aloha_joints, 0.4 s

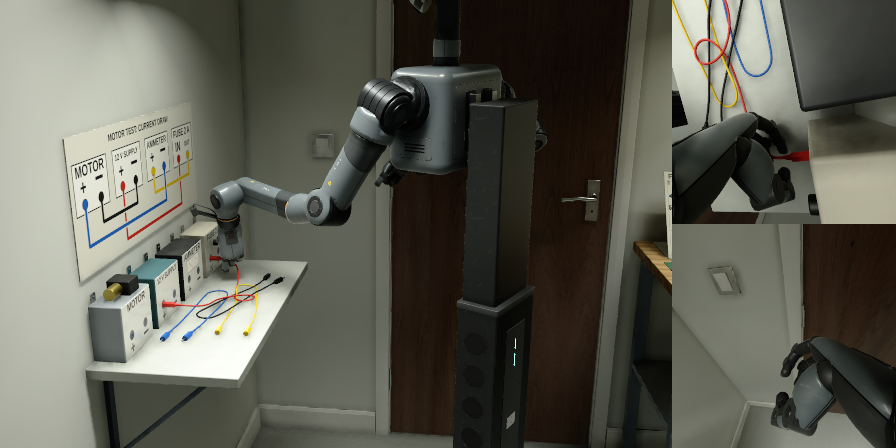R joints -15 62 -28 133 -6 -69 143, 472 -298 1112, 55 33 -76, 37 -92 -14, 11, tips 18 27 108, 26 65 109, 6 44 75, -13 40 67. L joints 23 10 -4 72 24 -83 156, 638 230 969, 63 -47 -61, 57 -25 78, 8, tips 16 -29 108, 26 -64 109, 6 -43 72, -13 -40 64. Torso joints 899. Base. Camera -853 1541 1611, 61 -75 -27, -78 -63 -1
[0.402, 0.174, -0.073, 1.262, 0.417, -1.441, 2.725, 0.08, 0.016, -0.029, 0.108, 0.026, -0.064, 0.109, 0.006, -0.043, 0.072, -0.013, -0.040, 0.064, -0.267, 1.084, -0.490, 2.324, -0.104, -1.208, 2.499, 0.12, 0.018, 0.027, 0.108, 0.026, 0.065, 0.109, 0.006, 0.044, 0.075, -0.013, 0.040, 0.067, 0.899, 0.000, 0.000, 0.000]

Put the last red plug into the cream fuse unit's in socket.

[0.260, 0.150, -0.068, 1.489, 0.377, -1.533, 2.746, 0.12, 0.017, -0.027, 0.108, 0.025, -0.066, 0.110, 0.006, -0.044, 0.075, -0.013, -0.040, 0.067, -0.261, 1.081, -0.493, 2.319, -0.103, -1.207, 2.498, 0.12, 0.017, 0.027, 0.108, 0.025, 0.066, 0.109, 0.006, 0.044, 0.075, -0.013, 0.040, 0.067, 0.899, 0.000, 0.000, 0.000]
